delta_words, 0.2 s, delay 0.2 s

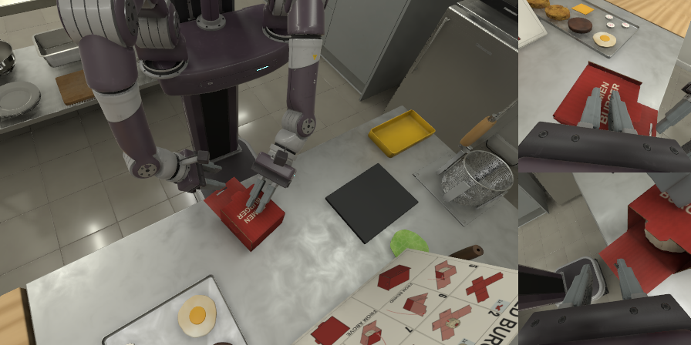R -72 672 386, 64 73 25, 27 9 -96, 41. L 32 630 289, -42 57 -70, -86 0 51, 17. Base. Camera 714, 5 85 52, 100 -6 0

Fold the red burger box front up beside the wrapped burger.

R right 2 tipaway 0 L down 3 away 1 tipaway 0 B500500500
